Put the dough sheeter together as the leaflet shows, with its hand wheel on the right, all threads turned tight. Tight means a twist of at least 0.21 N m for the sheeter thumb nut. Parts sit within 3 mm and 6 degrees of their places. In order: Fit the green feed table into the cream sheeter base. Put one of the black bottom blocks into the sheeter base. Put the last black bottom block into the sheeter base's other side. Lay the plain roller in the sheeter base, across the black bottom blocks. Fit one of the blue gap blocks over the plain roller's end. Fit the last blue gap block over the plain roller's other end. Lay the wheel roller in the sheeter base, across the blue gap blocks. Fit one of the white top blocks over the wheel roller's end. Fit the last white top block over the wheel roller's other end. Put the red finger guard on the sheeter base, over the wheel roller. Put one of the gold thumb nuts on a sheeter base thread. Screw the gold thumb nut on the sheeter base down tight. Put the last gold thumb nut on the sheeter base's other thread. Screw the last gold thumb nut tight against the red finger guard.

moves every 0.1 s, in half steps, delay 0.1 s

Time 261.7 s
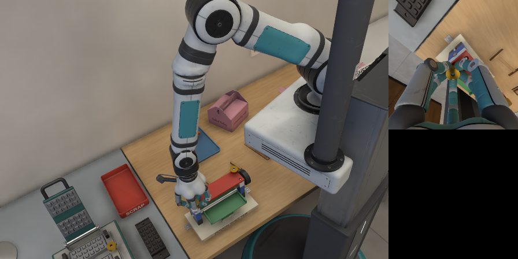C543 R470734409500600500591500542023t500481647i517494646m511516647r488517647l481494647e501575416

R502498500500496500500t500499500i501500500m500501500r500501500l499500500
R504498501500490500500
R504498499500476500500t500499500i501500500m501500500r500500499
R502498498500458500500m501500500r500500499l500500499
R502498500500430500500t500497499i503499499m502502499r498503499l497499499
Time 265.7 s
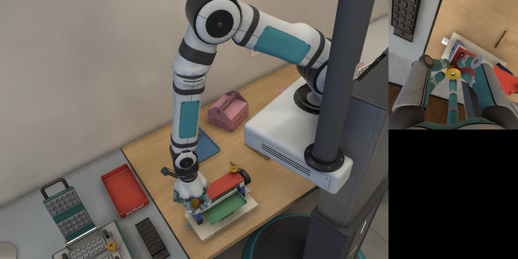C543 R470734409500600501600500508032t500476646i523493647m515520647r486519647l477493647e501575416

R502498500500508500500t500505500i494502500m497496500r504495500l506502500
R502498500500518500500i499500499m497495499r501499499l501500499
R502498502500536500500t500505497i491503495m496494496r505493495l509503495
R502500502500564502500t500513493i480507488m488485490r511484489l520506488
R502498500500590502500t500520488i472510481m483478482r517476481l530509480
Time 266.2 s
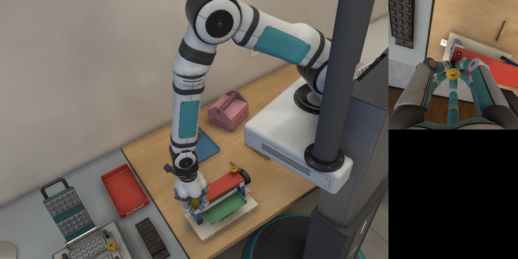C543 R470734409500600500598500479024t500481646i519494647m512516647r489517647l480494647e501575416

R502498500500602500500t500520488i471510480m482477481r518474480l531509479
R502498500500604500500t500520488r517475480
R502496500500604500500i471509480m481478481
R502496500500602500500l529510480
R502496500500602502500
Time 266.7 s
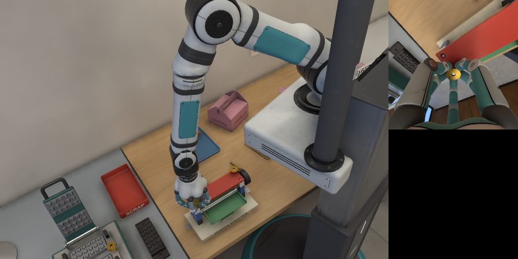C543 R470735409500600500540500408022t500482646i518494647m512515646r489516646l482493647e501575416

R502496500500604502500
R502496500500604500500
R502496500500604500500
R502496500500604500500
R502496500500604500500
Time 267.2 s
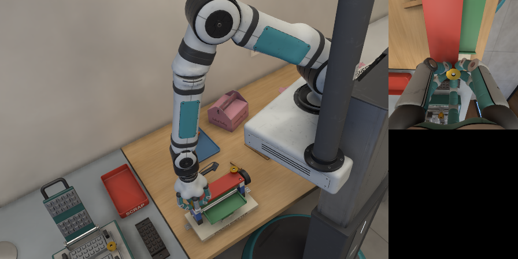C543 R470735409500600500447500415022t500482646i518494647m513515646r490516646l482494647e501575416

R502496500500604500500
R502496500500604502500m479479480r515474480
R502496500500604502500
R502496500500604500500
R500496500500606500500
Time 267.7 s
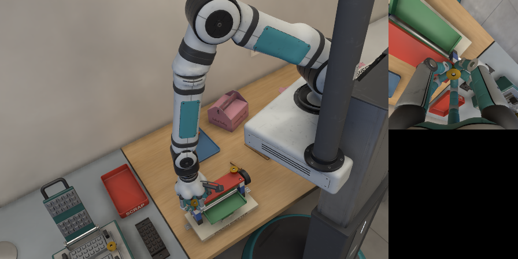C543 R470735409500600500400500494022t500482646i518493647m514514646r491517646l482496647e501575416

R500496500500606500500i472512480m476481480r512473481l529506481
R500496500500588500500
R500496500500560502500i473514480m473483480r509471481l529502481
R502498500500488500500t501520487i474516480m471485480r508470481l529499481
Rt501520487i477519482r507469481l532496480
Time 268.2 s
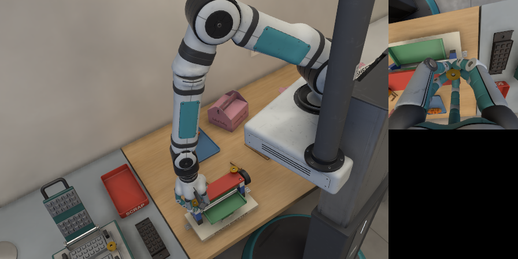C543 R470735408500600500411500546022t500481646i515490646m515512646r493518646l480498647e501575416

Rm472486482
hold
Rt501521487i478518482m473486481
R502498500t501521487r509469479
hold
Ri479519483m473486482r508469480l533499479
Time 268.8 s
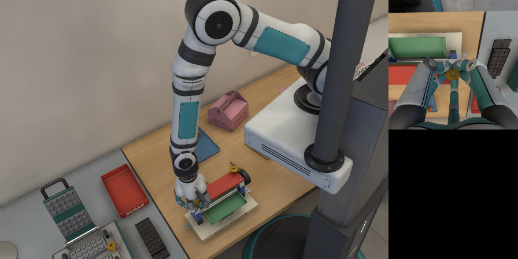C543 R470735408501600500408500540022t500481646i515491646m513513646r491517647l480495647e501575416

hold
R502498500500500500500
Rt501521487i480520483m473487481r508468479
hold
Ri481520484m474487482
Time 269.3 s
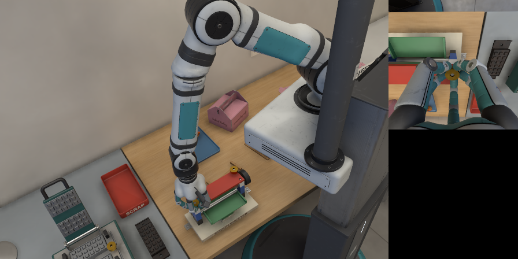C543 R470735408501600501408500539022t500481646i515493646m512514646r489517647l481492647e501575416

Rt501520488i481517484m476485482r510469479l532504479
Rt500510495i490507494m490491493r506486492l516502492
Rt500499500i500499500m500499500r500499500l500501500
Rm500501500r499500500l499500500
Ri501500500m499502500r499500500l500499500
Rt500500499l500499499
Rt500499499i501501499m499502499r499500499l500499499
Rt500495499i506500499m502505499r496504499l495498499
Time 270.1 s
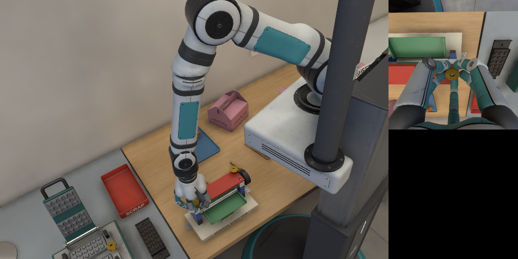C543 R470735408501600500408501540027t500478646i517491646m514515646r489519647l478492647e501575416

Rt500494500i509500500m502507500r495504499l495498499
Rr495503500l496499500
Rt500499501i505500501m501503501r498501500l499500500
Rr499499500
Rr500499500
hold
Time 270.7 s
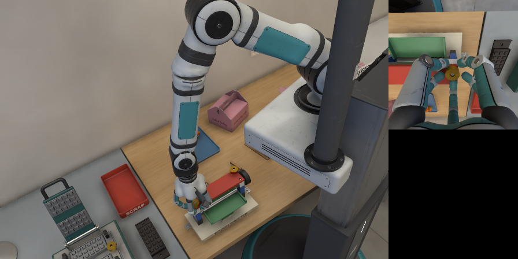C543 R470735408501600500408501540037t500474647i525492646m516522646r484522646l474491647e501575416

hold
R504498503500502500500t500502500i499501500m499499500r501499500l502501500
R505498507500504502500t500506500i495502500m497496500r503496500l505502500
R505498505500506502500t500509500i492503500m495493500r505494500l508503500
R504498503500508500500t500505500i490503500m494491500r506491500l510504500
R504498501500520500500t500500499i495501500m497496500r503496500l505502500
R504498503500536500500t500502499i498501499m499498499r501499499l503501499
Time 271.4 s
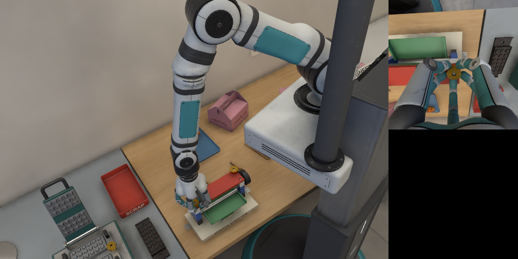C543 R470735409500600500411500546026t500479648i520493648m513517648r488517647l482494647e501575416

R504498503500564500500t500511495i488505493m492490493r507490493l511503493
R504498503500592500500t500519491i477510485m485482486r513481486l521505486
R502498502500604502500t500523487i470514478m479476478r516476481l528506480
R502498502500608502500i472518479m476478479l528502482
R500496502500610500500i474523479m472482479r509475484l527496484
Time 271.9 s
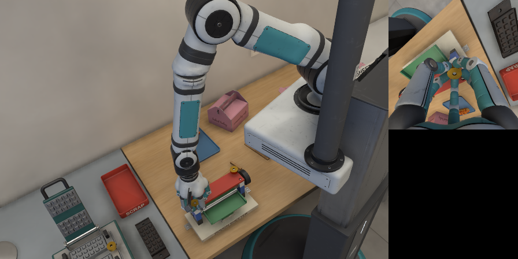C543 R471735409500600500463500593023t500482646i516485646m519511646r495517645l484502644e501575416

R500498502500478500500i477527480m468485480r504474484l526490485
Ri478529479m466487480r502472484l526487485
Ri478529479m466486479l527486484
R504498503
Rt501521487i477528479m471483479r510475483l530491482
